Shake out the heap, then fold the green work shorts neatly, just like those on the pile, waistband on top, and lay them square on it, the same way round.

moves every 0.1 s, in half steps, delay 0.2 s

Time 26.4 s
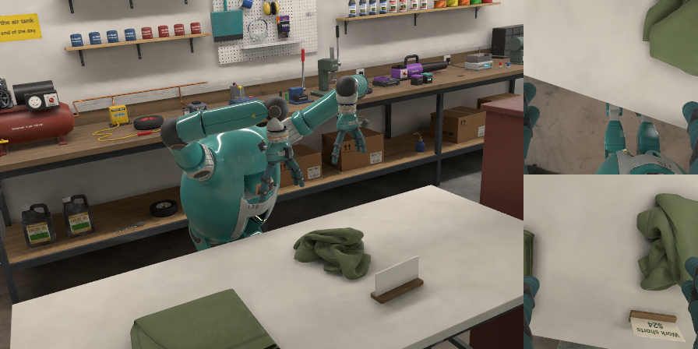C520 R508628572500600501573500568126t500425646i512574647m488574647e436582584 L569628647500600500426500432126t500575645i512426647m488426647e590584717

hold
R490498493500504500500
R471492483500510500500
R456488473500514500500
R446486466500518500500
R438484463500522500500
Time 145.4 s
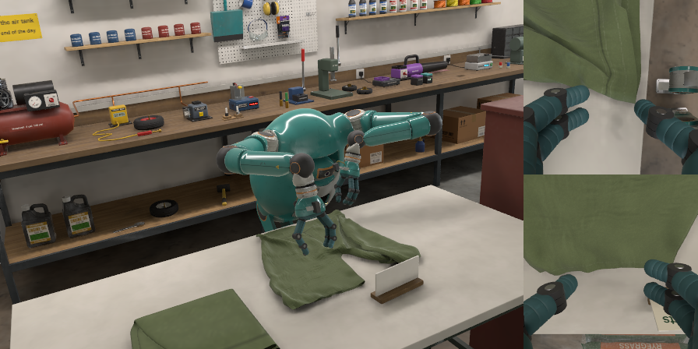C520 R533666556512597477587501549060t500461645i512538646m488538646e471616618 L568679672472591468454516587040t500530646i512473647m488472647e658621704

R552496523501498498500 L499486497514466504500
R554496524501496498500t500499500m500501500 L499486497512464503500
R555494525498496499500 L501486498513464502500
R554494527498496499500t500499500i500501500m500502500 L502486497513464502500
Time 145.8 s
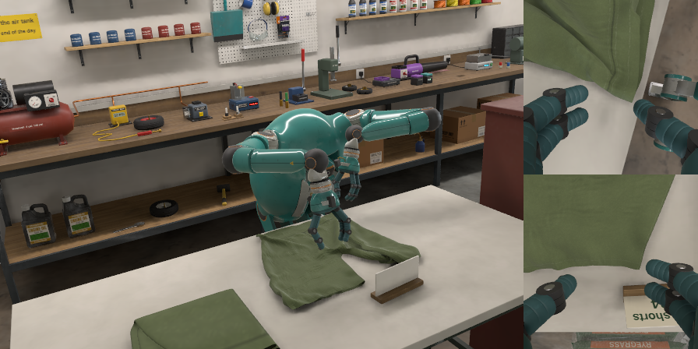C520 R543665560514597478586500550061t500460645i512539646m488539646e475616617 L569676672476592470436509577040t500529646i512472647m488472647e656618703

R553496526 L502488494512464503500
R551496525501498498500t500499500 L502488494512464503500
R554496524499496497500e531492497 L502490494512464503500
R552496523t500499500i500501500 L502490494512464503500t500501500i500499500
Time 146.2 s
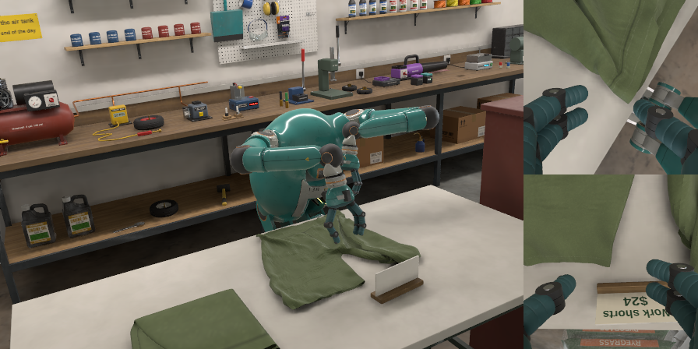C520 R557664567515596477585499553063t500459645i512540646m488540646e483616615 L569673671483595474416500554040t500529646i512472647m488471647e653614699

R549496523500496500500 L503490492512464503500
R549496523500496500500t500499500i500502500m500501500 L504492491512466503500e489482495
R548494522 L504492491513466502500e492484494
R545496523499498497500t500498500 L502492489513464502500m500499500
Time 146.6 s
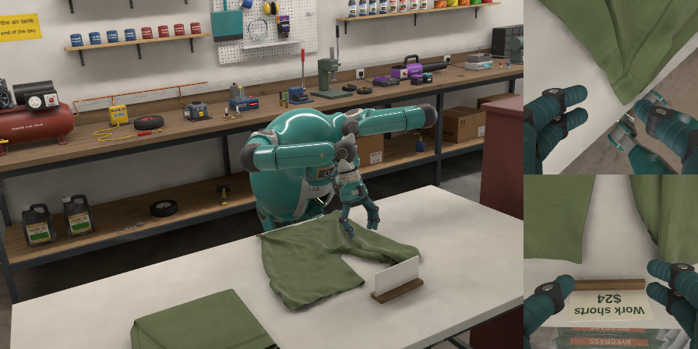C520 R568663572516596477583499555065t500459645i512540646m488540646e491615615 L570671670487597478404493529041t500530646i512471647m488471647e650611698

R544496520 L501492488512464503500
R543498519500496500500m500501500 L503494488512464503500
R540496520 L504496486512464503500
R537496517498498499500i500501501m500502501 L503496485512464503500t500501500i500499500
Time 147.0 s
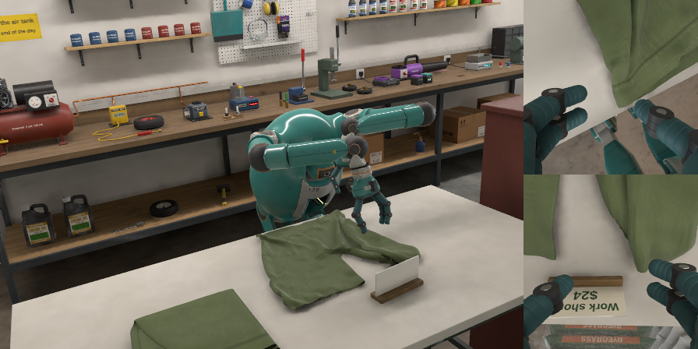C520 R578662576518596478582498557067t500457645i512541646m488541646e498615614 L571669667490598485401490500042t500530646i512471647m488471647e648610696

R535498516499498497500 L501496484511464502500
R533498515t500499500m500501500 L502498482511464502500
R527496513500498500500e524492504 L504498483512466503500
R524496511e518490505 L504500483512468503500
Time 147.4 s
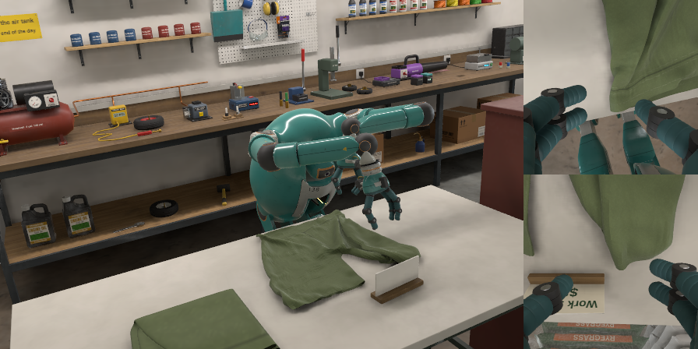C520 R586661580519596477582498558069t500457645i512543647m488543647e505616615 L571669664491599491405489472043t500531646i512470647m488471647e647610695

R514498507 L501500488506480502500
hold
L500500500500500500500
hold
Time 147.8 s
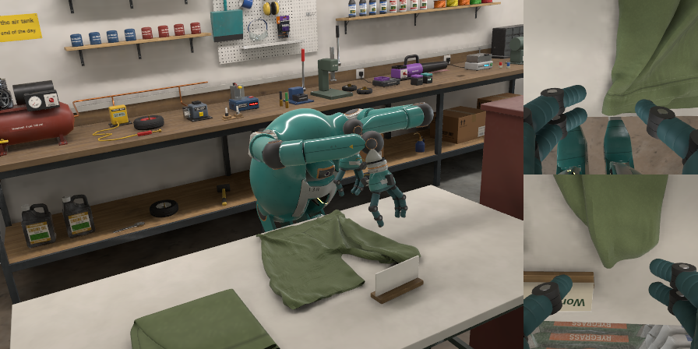C520 R589661582519596478581498558069t500456645i512543647m488543646e507614616 L572669662490599495410489457043t500531646i512470647m488471647e646610694

R501504498t500501500 L499504502t500501500i500499500m500499500
R503528488500496500500t500506500i500496500m500496500 L483522510501500498500
R507550476502494501500t500504500i500497500 L468540522502500497500i500498500m500498500
R509558472502494501500t500506500i500495500m500495500 L462546525502500497500t500501500i500499500
R509554475502494501500t500515498i500488498m500487499 L466544523502500497500t500502500i500498500m500498500e466510475
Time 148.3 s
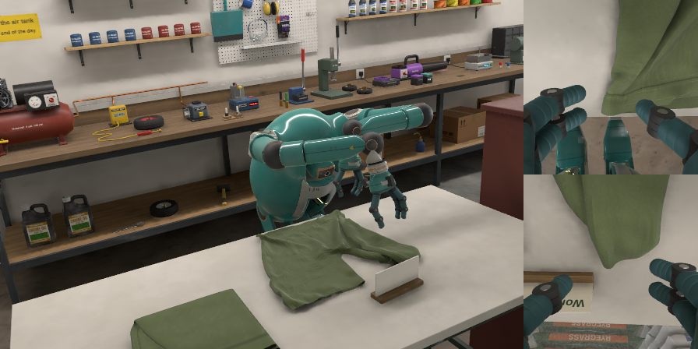C520 R590665580519596478580498560065t500459645i512541647m488541646e509617615 L569672663491600496410490457044t500532646i512470647m488470647e643612692

R507552478502492501500t500502500i500498500m500498500 L471542522503500495500i500499500
R508546481501492503500t500510499i500491499m500491499 L477538516501500496500t500502500i500498500m500498500
R506542484501494503500t500497501i500500501m500500501 L483534510501500496500
R505536489502494501500 L490530508502500497500i500499500
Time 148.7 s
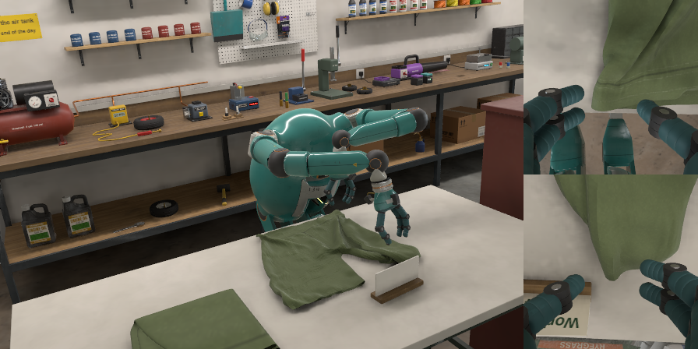C520 R592677575519596481577498564049t500467645i512534646m488534646e513624616 L562681668495600498410494457048t500533646i512468647m488468647e637615687

R504530491 L495528504
R504526493m500501500 L499524502
R502526494 L500520500
R501524496 L500520500
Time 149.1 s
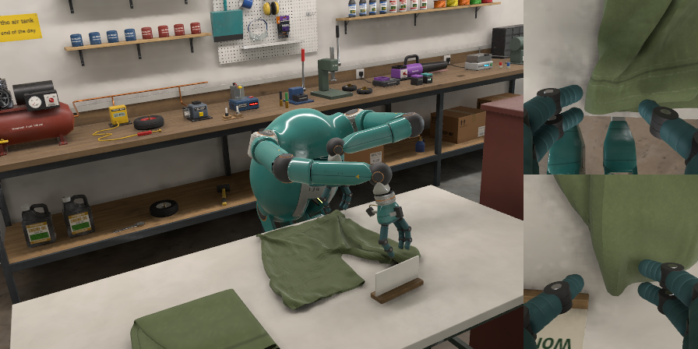C520 R593684572519597482575498567049t500466645i512533647m488533647e515628616 L560688670497600499410496457049t500534646i512467647m488467647e635618685

R502518497 L500518500
R501514498 L500514500
hold
hold
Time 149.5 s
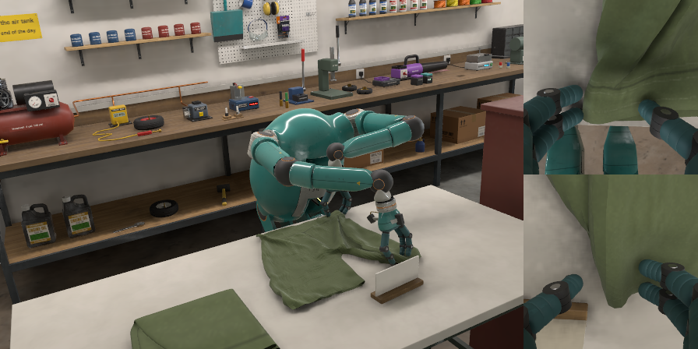C520 R593689571519597482575498566050t500466645i512533647m488533647e516630616 L560692670497600498410496457050t500534646i512467647m488467647e634620684

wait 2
Ri500500499
hold
R501500498t500503500i500498500m500498500 Lt500495499i500503499m500503499
R504500498t500510498i500492499m500492499 Lt500486497i500510498m500510498
R506500499t500505500i500496500m500495500 L500504500t500476493i500518496m500518496
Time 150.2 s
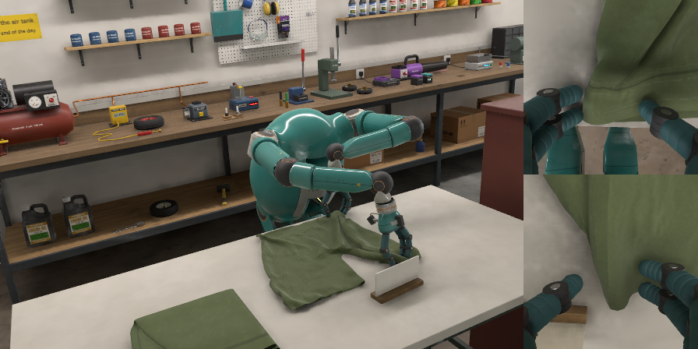C520 R593689571519597482575498566050t500466645i512533646m488533647e516630616 L560692670497600499410497457050t500534646i512467646m488467647e634620684

Rt500509498i500493499m500493498 Lt500470488i500524493m500525493
Rt500499501i500501501m500500501 Lt500478492i500519495m500520495
Rt500498501i500501501m500501501 Lt500491499i500510499m500510499
Rt500498501i500501501 Lt500499503i500504501m500503501
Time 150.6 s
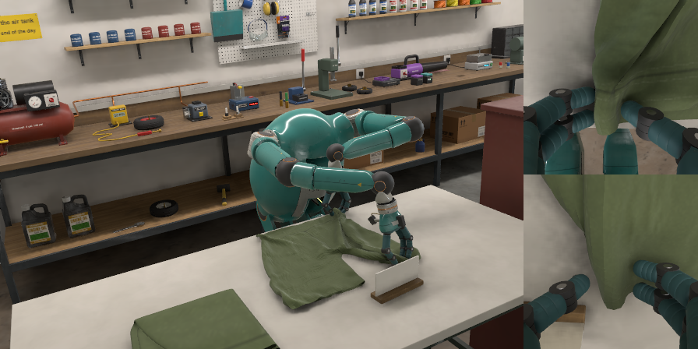C520 R594689571519597482575498566035t500474644i512527646m488526646e517630616 L560692670497600498410496457005t500508638i512486642m488487642e634621684

Rt500504499i500497499m500496499 Lt500504503i500500501m500499501
Rt500501500i500498500m500497500 Lt500512504i500493502m500492502
Rt500506499i500495499m500494499 Lt500517505i500488503m500488503
Rt500499501i500499500m500499500 Lt500516504i500488502m500489502
